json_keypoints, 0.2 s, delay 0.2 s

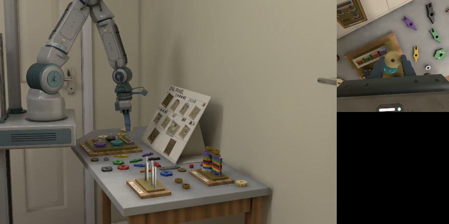R 391 82 110, 10 -2 -99, -15 -99 1, 38. Base. Camera 172 -1785 513, 20 96 -18, 98 -20 1
{"arm": {"points": [378.6, 84.4, 229.4, 395.0, 110.5, 109.9, 386.6, 53.4, 110.2]}, "base": [0.0, 0.0, 0.000]}

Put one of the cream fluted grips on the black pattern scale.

{"arm": {"points": [322.0, 173.2, 216.4, 335.8, 181.4, 97.0, 332.9, 160.4, 97.1]}}
